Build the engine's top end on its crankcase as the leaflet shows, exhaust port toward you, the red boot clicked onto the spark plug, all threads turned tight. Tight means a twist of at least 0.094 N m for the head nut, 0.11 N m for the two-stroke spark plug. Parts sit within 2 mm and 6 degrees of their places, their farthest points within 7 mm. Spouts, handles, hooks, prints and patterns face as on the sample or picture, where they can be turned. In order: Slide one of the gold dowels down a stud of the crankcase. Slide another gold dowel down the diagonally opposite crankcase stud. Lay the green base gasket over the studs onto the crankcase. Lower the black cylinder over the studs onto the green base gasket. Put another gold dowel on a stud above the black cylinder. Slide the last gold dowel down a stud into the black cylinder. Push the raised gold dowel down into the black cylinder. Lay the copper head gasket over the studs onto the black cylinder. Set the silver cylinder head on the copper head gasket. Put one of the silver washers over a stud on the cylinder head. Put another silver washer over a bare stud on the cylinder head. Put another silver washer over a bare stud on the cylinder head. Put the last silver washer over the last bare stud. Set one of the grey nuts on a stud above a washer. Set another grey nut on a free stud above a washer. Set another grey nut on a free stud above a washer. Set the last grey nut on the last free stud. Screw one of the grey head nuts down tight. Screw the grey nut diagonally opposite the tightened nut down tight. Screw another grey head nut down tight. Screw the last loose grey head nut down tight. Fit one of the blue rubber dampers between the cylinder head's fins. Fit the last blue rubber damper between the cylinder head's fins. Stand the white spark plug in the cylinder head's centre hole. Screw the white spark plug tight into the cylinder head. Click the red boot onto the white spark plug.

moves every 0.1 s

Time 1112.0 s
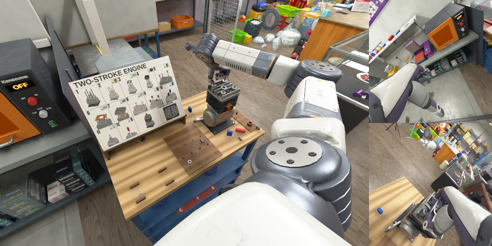C547 R533607415501600502567498574012t518528606i517566608m506543574r490540566l479539560e581561344 L355542209500600500570500429096t515512623i521394624m504394625r487393622l472396602e392551136 E456547

R498491496
R495490488
R491495477
R484502465501500499500
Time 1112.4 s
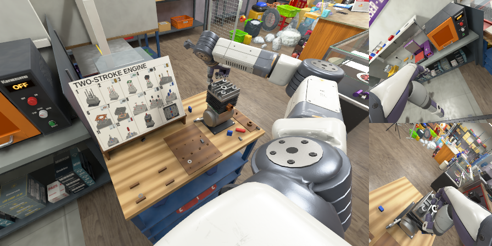C547 R532605412501600502567498574015t518526606i517568607m506543574r490540566l479539560e582560343 L355542209500600500570500429096t515512623i521394624m504394625r487393622l472396602e392551136 E456547

R480511456
R478520453
R478528453
R479535456
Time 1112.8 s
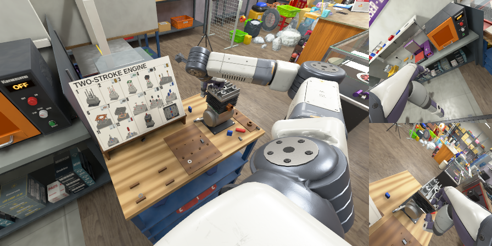C546 R523611394502600503567496574015t518526606i517568607m506543574r490540566l479539560e583562343 L355542209500600500570500429096t515512623i521394624m504394625r487393622l472396602e392551136 E456547

R481539458
R482541459
R483541460e488517504
R483542460e486520504
